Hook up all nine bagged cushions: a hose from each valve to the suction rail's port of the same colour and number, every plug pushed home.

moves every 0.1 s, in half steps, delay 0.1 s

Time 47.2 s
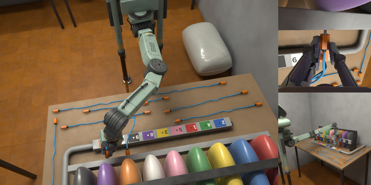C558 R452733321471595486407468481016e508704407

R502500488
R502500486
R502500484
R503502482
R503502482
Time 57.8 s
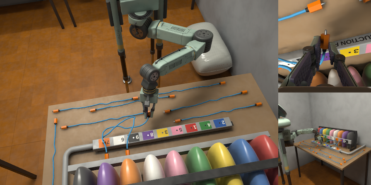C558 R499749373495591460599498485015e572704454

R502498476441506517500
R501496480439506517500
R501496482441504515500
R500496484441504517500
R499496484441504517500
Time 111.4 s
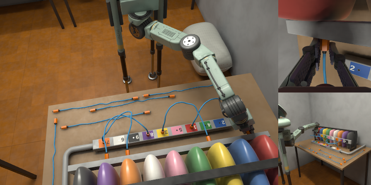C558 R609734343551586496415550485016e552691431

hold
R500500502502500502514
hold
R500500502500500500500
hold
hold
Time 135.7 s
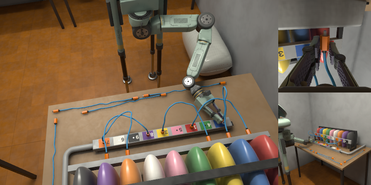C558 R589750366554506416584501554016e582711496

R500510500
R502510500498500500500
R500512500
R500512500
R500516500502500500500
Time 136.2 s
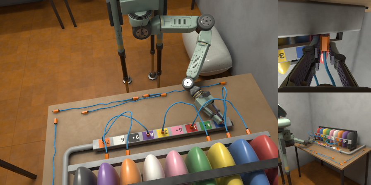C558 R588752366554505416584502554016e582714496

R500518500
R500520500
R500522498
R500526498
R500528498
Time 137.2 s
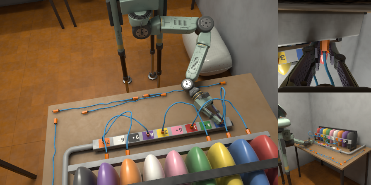C558 R588755366554504416584501555016e582715495

R500498500
R500496500
hold
hold
R500496500500500500513
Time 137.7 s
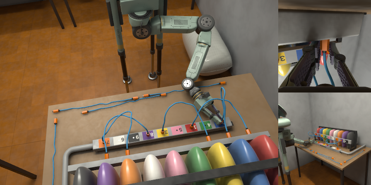C558 R588755366554506416584501554016e582714495

hold
hold
hold
hold
hold
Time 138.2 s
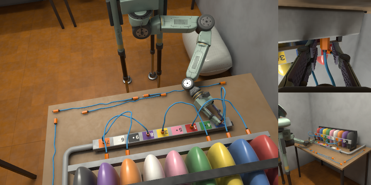C558 R588754366554506416584501554029e582714495

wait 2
R484496522
R468492548
R454486574
R444484588500500502500
R444482586496498516500
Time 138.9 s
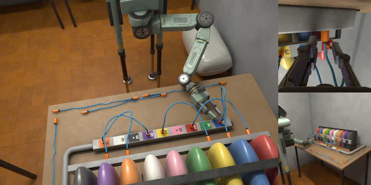C558 R581752377554506416584501554029e582711506

R452480572493494531500
R471478542491490555500
R487478518488484575500
R493476507485478581500e498502514
R489472504485474583500e500504502
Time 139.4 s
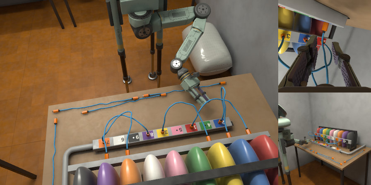C558 R573747390555522419573535559029e580711517

R483474505485468581500e504516490
R474482510486464579500e505528481
R468488513488460577500
R465492517489456573500
R462494520489450569500
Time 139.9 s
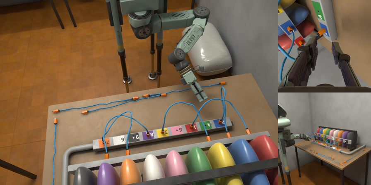C558 R566741393549554432501578563029e580718512

R458498524491444569500e506534438
R458500524492440566500e504528434
R462502522492438562500e503504444
R463502518493434560500e506456459
R465500515496432554500e508408473
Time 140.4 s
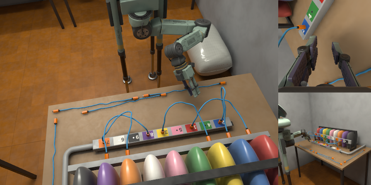C558 R555740399540577450428560535029e582721498

R463500515496426552500
R461500516498424550500e498412475
R459502516499420546500e495406479
R461498518500416540500e492418476
R457500516500416538500e492456470
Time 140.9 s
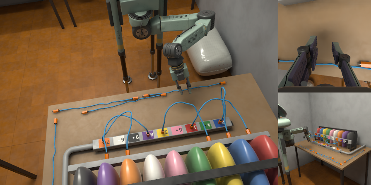C558 R546740403530590470405524479029e582702492

R457500516501416535500e488444476
R451500519501412531500e486446474
R446500520502410525500e489460470
R444504522503408521500e489474466
R440512523503408519500e489478468
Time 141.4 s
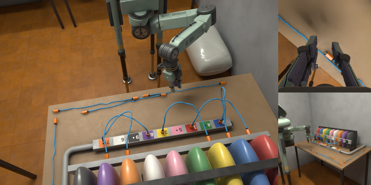C558 R532740409517598491453500412029e578688483

R437536525502414512500e491486468
R440560523501420508500e493496469
R461564514499450504500e498512475
R483554507e502518486
R496530501500498502500e505516497
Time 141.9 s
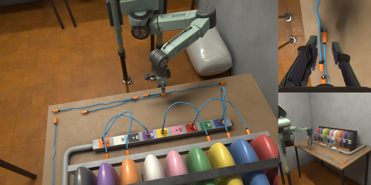C558 R518752414511599501515499401029e577688476

Re502506500
R500500500
hold
R502500500500500500496
R513504496
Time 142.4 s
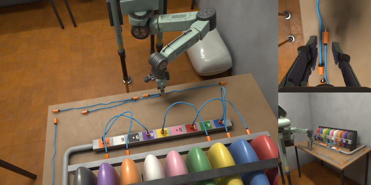C558 R518755414511599501515499401029e577688476

R523508494
R531510493
R536510491
R538510492
R535510493
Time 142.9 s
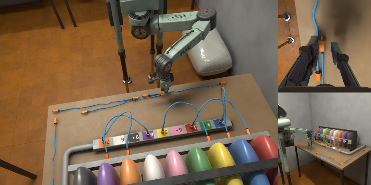C558 R525757412511599501515500401025e578690479

R536514491
R533518493
R523526495500500500500e503510509
R513530496e503510505
R504528499e502508500
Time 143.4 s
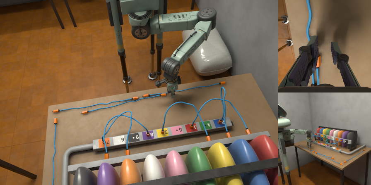C558 R533762410510599501515500401025e580694483

R500518500e502506500
R500510500
hold
R500500500
hold
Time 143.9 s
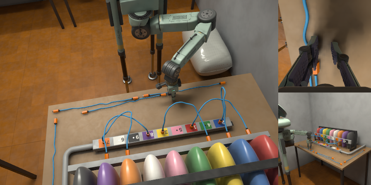C558 R534766410511599501515500401025e580695483

hold
hold
R500500500500500500508
hold
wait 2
R499500504
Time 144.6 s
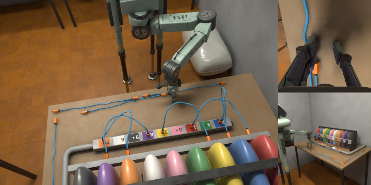C558 R534766410511599501515500401033e580695483

R498500512
R495500521
R490500525
R481500517
R470500508
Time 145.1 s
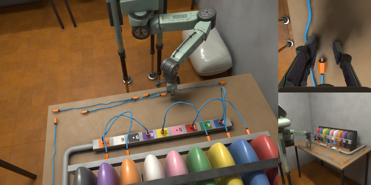C558 R531765415511599501515499401033e580695485

R464500498
R462500494
R462500494
R462500494
R468500495e494494473
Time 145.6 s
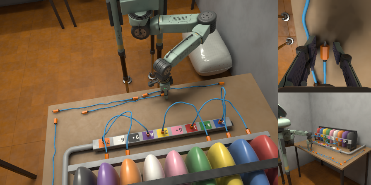C558 R522765414511599501515500401033e579695478

R476500496e495496479
R486500498e498496490
hold
hold
R500500500
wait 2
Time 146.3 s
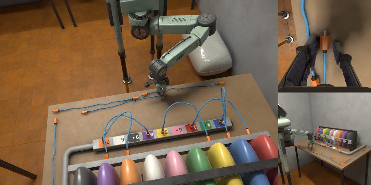C558 R518766413511599501515500401033e578694474

R500500500500500500466
hold
hold
hold
hold
hold
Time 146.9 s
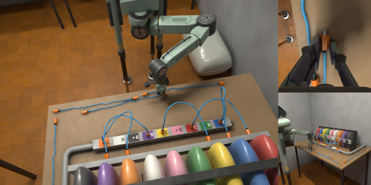C558 R518766413511599501515500401018e578694474

hold
hold
hold
hold
hold
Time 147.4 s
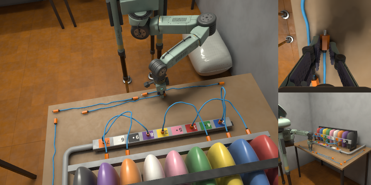C558 R518766413511599501515500401017e578694474

hold
R500472500
R499442496500504500500
R498410490500516500500
R495394481500530500500
R492388470502540500500e484458485
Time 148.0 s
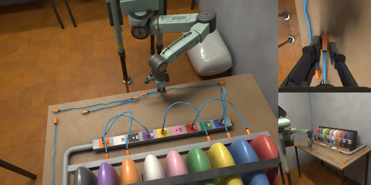C558 R518751412511599500507499400016e576688474

R488386458502544500500e478458470
R486390449500546500500e476464460
R485394443500548500500e473470451
R480404434500550500500e467472440
R476416421500552498500e460476431
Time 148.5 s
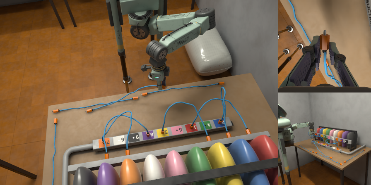C558 R514722400509600496466500406016e570679463

R468430406498554498500e452482420
R466450395498554500500e446492415
R463468387498554500500e441500412
R459482384498552500500e435504413
R459490384498550500500e430506418
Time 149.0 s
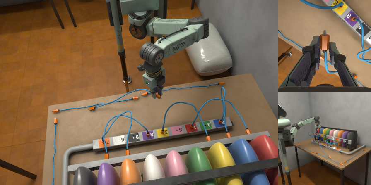C558 R506707373506600493426500433017e555677441

R460494382496550499500e423506421
R461506385496548499500e422512427
R464524393496544497500e425518436
R475560413496540497500e451534452
R488594435496534499500e483550469
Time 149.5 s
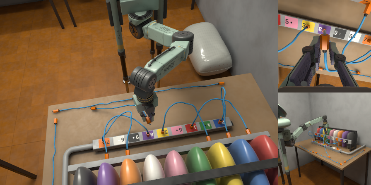C558 R496708347503600491406500467017e538679425

R499612451498520500500e499558480
R504610460498508500500e501556482
R504572464
R505534466
R503508480
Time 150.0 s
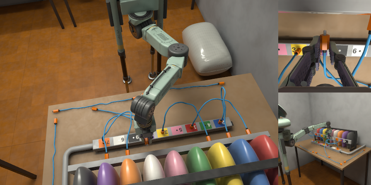C558 R495732332501599490402499483017e533692417

hold
hold
hold
R501500496
R503500492
